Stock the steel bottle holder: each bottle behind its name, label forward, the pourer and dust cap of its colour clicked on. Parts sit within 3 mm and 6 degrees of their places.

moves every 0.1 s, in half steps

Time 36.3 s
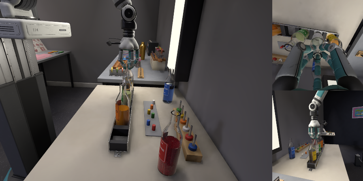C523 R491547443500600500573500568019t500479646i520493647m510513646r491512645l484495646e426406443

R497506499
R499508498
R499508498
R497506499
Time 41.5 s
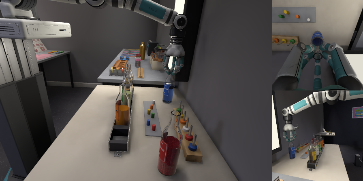C523 R552554446500600500583500556021t500479647i520493647m511514646r491513646l484495647e452467445

Ri482506491m490486491r510487491l519506490
R496496500i482506490r509487491
Rl518505490
hold
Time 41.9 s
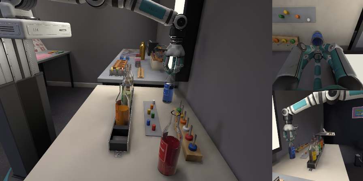C523 R552554447500600500583500556019t500480646i520494647m511514646r491513646l485495647e452467445

R495496498
hold
hold
R495486498
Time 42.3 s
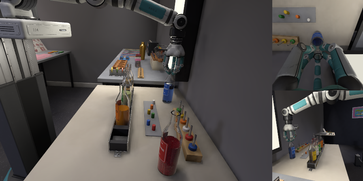C523 R552554447500600500583500556019t500480646i520494647m511514646r491513646l485495647e452466445

R492474497
R482458484500502500500m490485490l518504489
R466450469500504500500
R455446459502506499500
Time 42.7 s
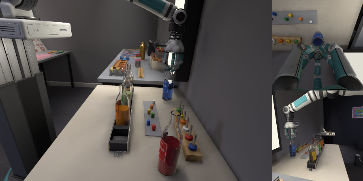C523 R549547443500600500584500555019t500480646i520494647m511514646r491513646l485495647e451452443

R440456446500506500500
R429470431500506500500
R422480426500508500500
R419484423500508500500
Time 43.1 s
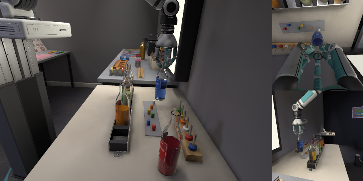C523 R534541429501600500586499550019t500480646i520494647m511514646r491513646l485495647e443430437

R418484426500508500500
R416486426499508503500
R413486430499508503500
R411486435501506502500r509488491l519503489
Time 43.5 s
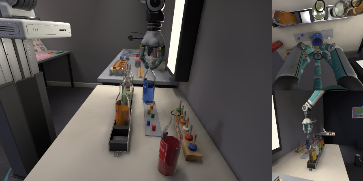C523 R516539413501600500589499545019t500480646i520494647m511514646r491513646l485495647e434416429

R407486446500506500500
R407488455500508500500
R416492466
R431498474499504503500
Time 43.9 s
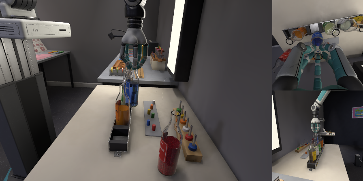C523 R496537403501600501591499541019t500480646i520494647m511514646r491513646l485495647e423406425

R451506480499504503500
R468510488500504500500
R484508494500502500500
R495502498t500511495r509489492
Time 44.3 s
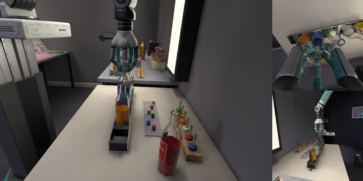C523 R489540400500600500592499538019t500480646i520494647m510514646r491513646l485495647e421404423

R498498501
hold
hold
hold
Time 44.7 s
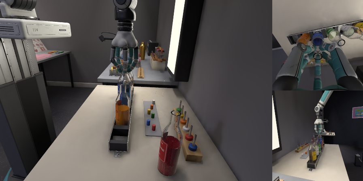C523 R489540400500600500592500538019t500480646i520494647m510514646r491513646l485495647e421404423

hold
hold
R500496500i482505490m491484490
hold
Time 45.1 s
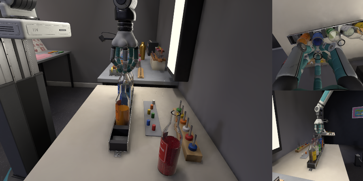C523 R489540400500600500592500538019t500480647i520494647m511514646r491513646l485495647e421404423

hold
hold
R497498499500502500500
R497502499
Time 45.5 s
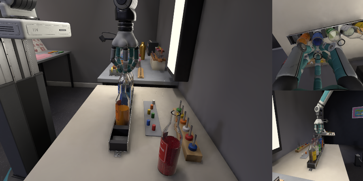C523 R489540400500600500593500538019t500480647i520493647m511514646r491513646l485495647e421405423

R497504499500502500500
R497506499t500512494i482506490r508489493
R497506499
R497506499
